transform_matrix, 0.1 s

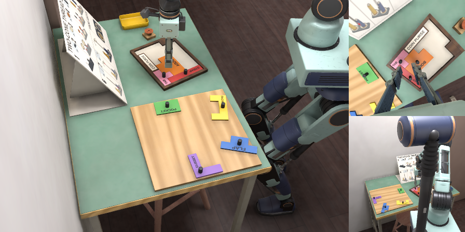R 525 21 80, 1 0 -100, 0 -100 0, 34. Base. Camera 507 1073 980, 0 -66 -75, -100 -1 1
matrix: 1.000 -0.001 0.011 0.525 -0.001 -1.000 0.001 0.021 0.011 -0.001 -1.000 0.080; gripper: 0.034
base: 0.000 0.000 0.000

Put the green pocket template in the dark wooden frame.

matrix: 0.959 0.283 0.011 0.526 0.283 -0.959 0.004 0.071 0.011 -0.001 -1.000 0.081
